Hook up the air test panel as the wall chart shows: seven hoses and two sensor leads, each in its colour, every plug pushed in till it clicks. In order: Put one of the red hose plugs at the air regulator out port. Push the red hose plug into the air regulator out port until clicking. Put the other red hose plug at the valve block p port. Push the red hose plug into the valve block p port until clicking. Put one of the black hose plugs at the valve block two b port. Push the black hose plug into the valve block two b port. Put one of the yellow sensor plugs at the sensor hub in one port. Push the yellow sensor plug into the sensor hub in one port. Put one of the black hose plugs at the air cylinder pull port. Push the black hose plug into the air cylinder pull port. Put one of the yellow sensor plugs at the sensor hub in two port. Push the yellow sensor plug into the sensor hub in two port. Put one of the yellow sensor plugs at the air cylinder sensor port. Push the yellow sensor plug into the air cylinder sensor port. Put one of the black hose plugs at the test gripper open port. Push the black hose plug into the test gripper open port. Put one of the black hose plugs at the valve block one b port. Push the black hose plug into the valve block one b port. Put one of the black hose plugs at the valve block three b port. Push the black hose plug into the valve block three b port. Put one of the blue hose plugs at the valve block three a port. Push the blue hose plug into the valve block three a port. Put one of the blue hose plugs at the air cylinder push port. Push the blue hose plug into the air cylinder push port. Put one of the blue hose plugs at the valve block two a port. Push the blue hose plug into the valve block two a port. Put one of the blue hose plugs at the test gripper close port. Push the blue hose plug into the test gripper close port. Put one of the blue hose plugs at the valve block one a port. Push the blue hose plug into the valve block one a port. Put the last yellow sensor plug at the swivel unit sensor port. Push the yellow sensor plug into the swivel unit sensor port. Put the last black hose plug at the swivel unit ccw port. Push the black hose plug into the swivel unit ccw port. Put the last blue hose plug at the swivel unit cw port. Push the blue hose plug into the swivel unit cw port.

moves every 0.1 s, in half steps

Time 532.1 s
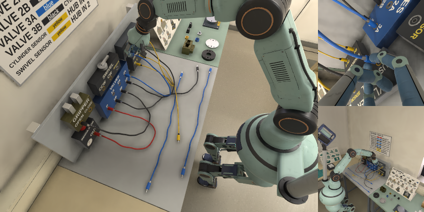C559 R470646410460591511412459525018t500528602i511499642m489499643e565564357

hold
R506500497
R513500496
R514500495499500496500
R510502496496500487500
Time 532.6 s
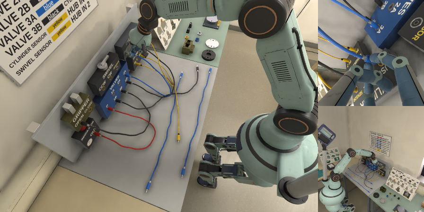C559 R473646409461592511412460525018t500528602i511500643m489500643e566563356

R506506497494500479500
R503506497492500477500
R501504499495500483500
hold
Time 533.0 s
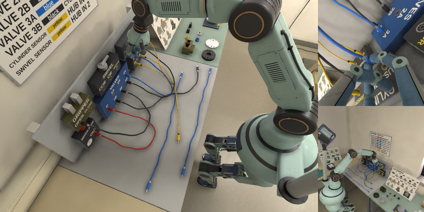C559 R474648408475597507407474526018t500528602i511500643m489500643e561568359

hold
hold
R503500497
R522500491
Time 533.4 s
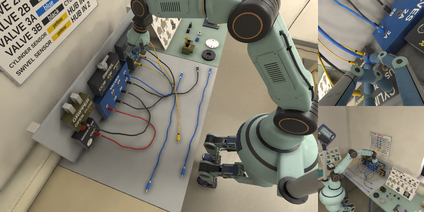C559 R475648408476597507407475526018t500528602i511500643m489500643e561568359

R543500485
R567502476501502501500
R580508469501502504500
R579530470501504504500
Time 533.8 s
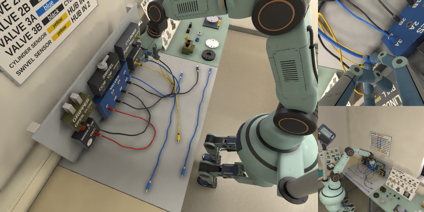C559 R489649403473596508408472527018t500528602i511500643m489500643e571558353

R566556477500506503500
R527580494500506503500
R488594508501504504500
R467600514501504504500
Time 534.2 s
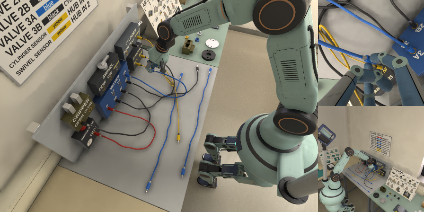C559 R493667402471595510410469531018t500528602i511500643m489500643e571557353

R463596516501504504500
R467588514
R474576510
R484558507
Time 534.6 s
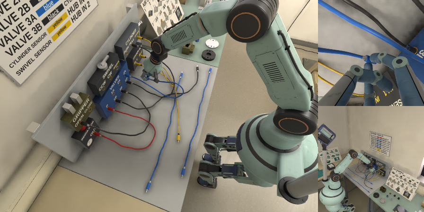C559 R487684405470595510411468532018t500528602i511500643m489500643e561569360

R493544504
R497534503
R500530500
R499522499
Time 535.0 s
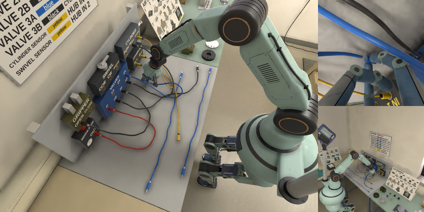C559 R486692405470595511411468532018t500528602i511500643m489500643e557573362

R500516497
R500510500
R500508500
hold
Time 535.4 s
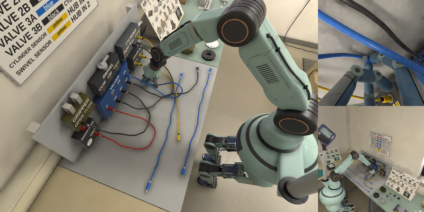C559 R486694405469595511411467532018t500528602i511500643m489500643e557574363

R500508500
hold
hold
Rt500500501i508505499m492505499
hold
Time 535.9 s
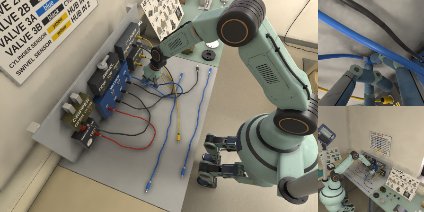C559 R486694405470595511411468532020t500528602i512502641m488502641e556574363

Ri509504499m491504499
Ri511505500m489505500
Rt500500499i504505503m496505503
Rt500500498i500504504m500504504
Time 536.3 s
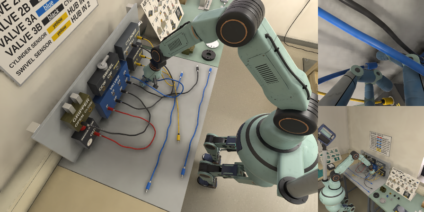C559 R486695405470595511411468532035t500528602i522508643m477508643e556575363

Ri496502503m504502503
Ri497501502m504501502
hold
Rt500500501i499500501
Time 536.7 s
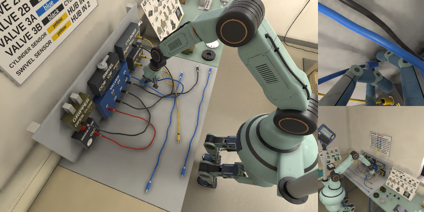C559 R486695405470595511411468532032t500528601i519510646m481510646e556575363

Rt500500502i499500501
hold
hold
R500484500
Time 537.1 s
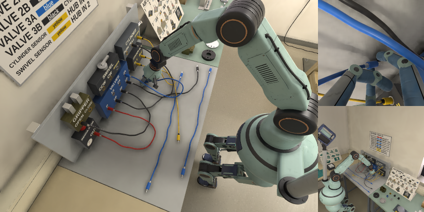C559 R486694405470595511411468532031t500529603i519510647m481510646e556575363

R500466500500502500500m500501501
R504454499500508500500
R509452495500514500500
R513462493500512500500
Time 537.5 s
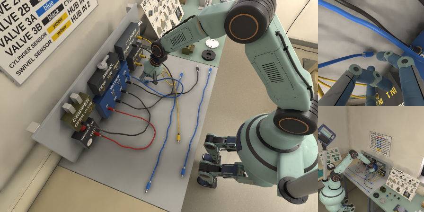C559 R487685405470594513413467538032t500528603i519510647m481511647e560569360

R514478492500508500500
R509492495
R503498497
hold
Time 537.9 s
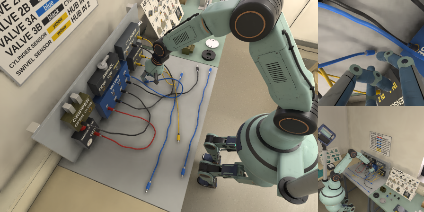C559 R489683404470595514414467540032t500529603i519510647m481511647e562567358

hold
hold
R500500500499500499500
R501502501499496496500
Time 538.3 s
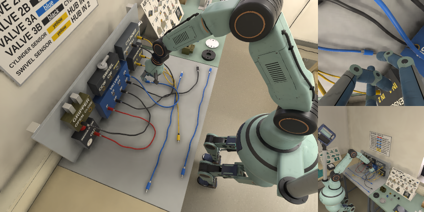C559 R489683404471595513414468539031t500528603i519510647m481511647e562567358

R500504503497492491500
R498506504495490486500
R500506503493486484500
R500508503493486484500
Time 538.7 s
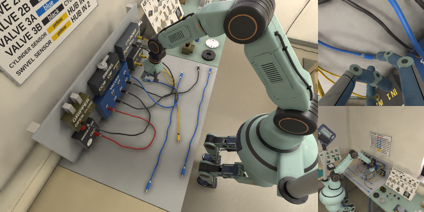C559 R489684404480598507408479532032t500529603i519510647m481511647e560570360

R500506503493488484500
R500506503496490487500
R500506503497494491500
R500516500499496496500
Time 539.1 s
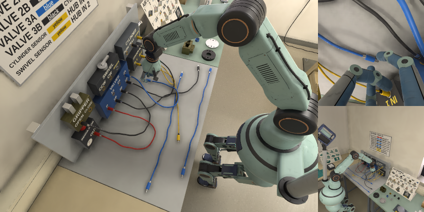C559 R489686404488599503405487527031t500528603i519510647m481511647e557574362

R500526500
R500528500
R500522500
R500516500
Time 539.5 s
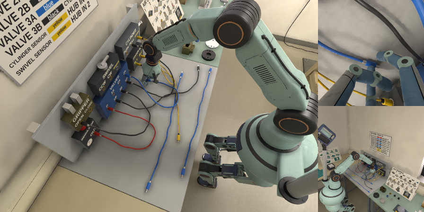C559 R489691404488599503404487526031t500529603i519510647m482511647e555577363

R500510500
hold
Rm497500502
Rm495499503
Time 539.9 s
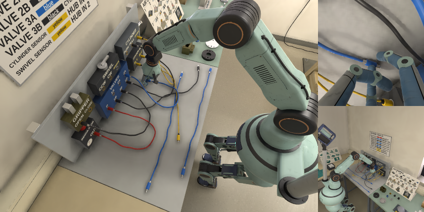C559 R489691404487599504404487526029t500528603i519510647m485510645e555577363

Rm491499504
Rm488500505
R500498500m485500505
R500484500m485501504
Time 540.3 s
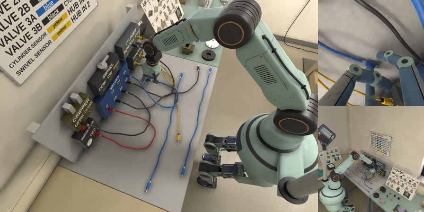C559 R489691404487599504404487526033t500528603i519510647m477510649e555577363

R500464500m492501501
R500444500m504501498
R503448500m510500497
R501474501m510500497
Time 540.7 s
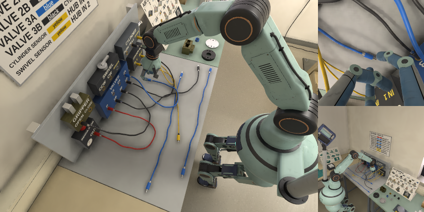C559 R490681404487599504404487526034t500529603i519510647m477511648e558572361

R499494501
Rm503500499
hold
hold
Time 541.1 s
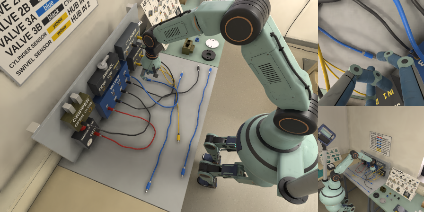C559 R489681405488599503404487526032t500528603i519510647m481511647e558572361

R506512503502498511500
R510522507506498521500
R515526510508498526500
R515528510506496524500
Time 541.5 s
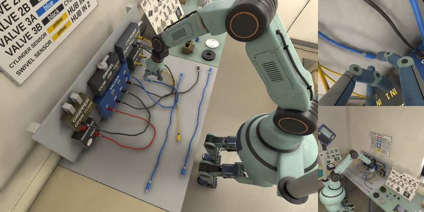C559 R491685406473596507407472524032t500529603i519510647m481511647e561569362

R511536509504498516500
R505544506
R501536501
R500520500
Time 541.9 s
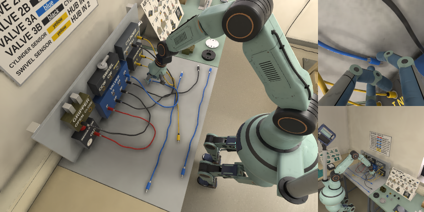C559 R492693407469595508408468523032t500528603i519510647m481511647e560572364

R500510494
R497504491
R497502494
R499504499m501499500
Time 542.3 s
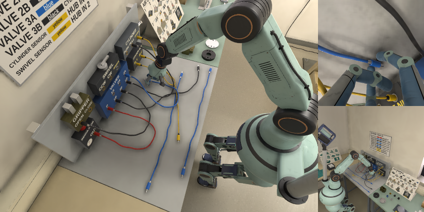C559 R492694406469595508408468523032t500529603i519510647m481511647e559572364

R500506500m502499500
R500506500m503498500
hold
Rm502499499
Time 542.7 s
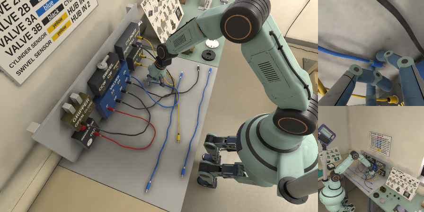C559 R492695406469595508408468523030t500528603i519510647m483510647e559573364

Rm500500499
Rm499501500
hold
Ri489494499m512493497
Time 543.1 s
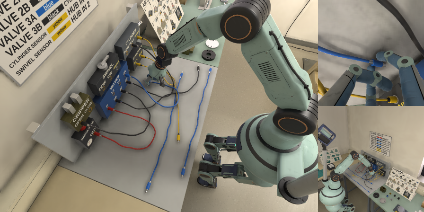C559 R492695406469595508408468523030t500528603i518510647m483510646e559573364

Ri482490490m518490490
Ri482490490m517490490
Ri482492489m518491488
Ri480496488m519495488
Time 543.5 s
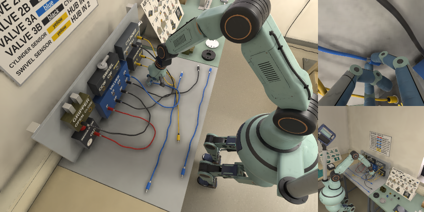C559 R492695406469595508408468523018t500528603i512501644m490500643e559573364

Ri479499488m520498488
Rt500500499m519499489
Rt500500498
hold
hold
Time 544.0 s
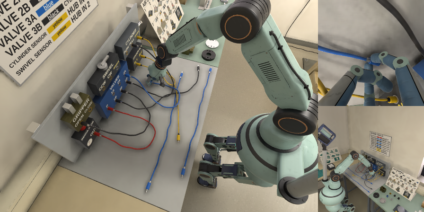C559 R492695406469595508408468523018t500528601i511502643m489500643e559573364

hold
R510480496
R520456492
R529430490500502500500
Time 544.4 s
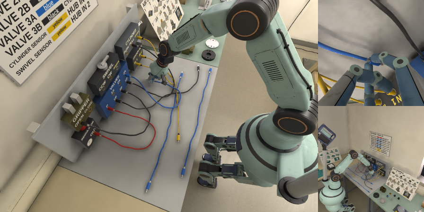C559 R495688405469595508408468524018t500528601i511502643m489500643e562569362

R534416487500504500500
R537406484500506500500
R537402484499506499500
R533398486499506499500
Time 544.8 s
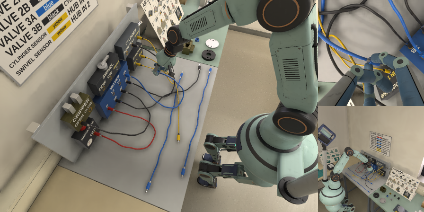C559 R503668402468594509410467527018t500528601i511502643m489500643e574556354

R523396487500508497500
R492404491500508497500
R458420498499506499500
R425450513500504500500
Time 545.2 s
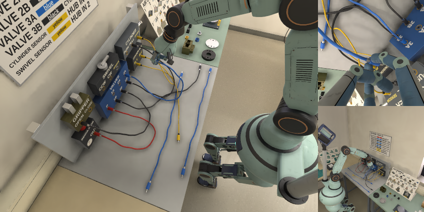C559 R498649401469595511411468532018t500528601i511502643m489500643e581550348

R404476523
R404492529
R417498528
R440500520
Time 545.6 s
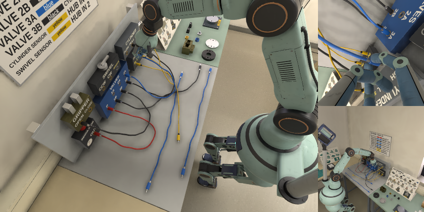C559 R479647406470595511411468532018t500528601i511502643m489500643e569559354

R458502514
R480502508
hold
R500500500
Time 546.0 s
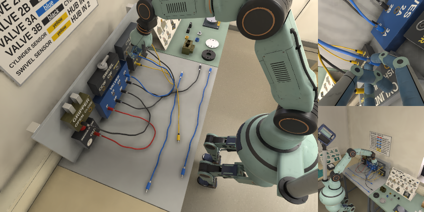C559 R475647408470595511411468532018t500528601i511502643m489500643e565563356

hold
hold
hold
hold
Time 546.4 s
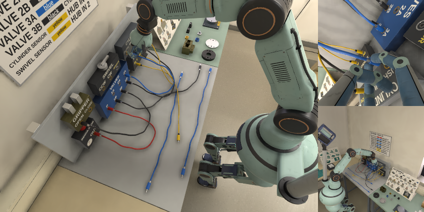C559 R475647408470595511411468532018t500528601i511502643m489500643e565563356

hold
R499500501500496500500
R497500500500494500500
R497500500500494500500
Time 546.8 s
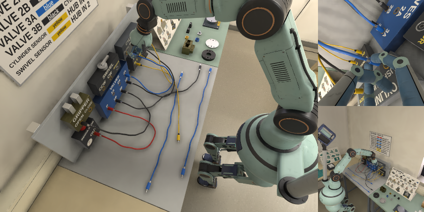C559 R475647408469595510410468529018t500528601i511502643m489500643e565563356

R497500500500494500500
hold
R500500500500498500500
hold
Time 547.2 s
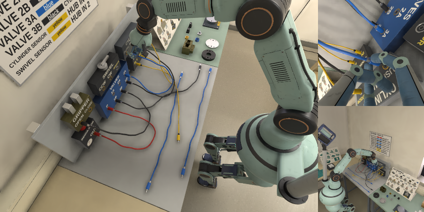C559 R475647408469595509409468527018t500528601i511502643m489500643e564564357

hold
R497498500
R493498501
R491500503
R490500504
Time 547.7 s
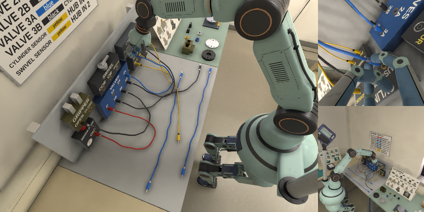C559 R474647408469595509409467527018t500528601i511502643m489500643e564564357

R490500504
R490500504
R490500504
R490500504501500504500
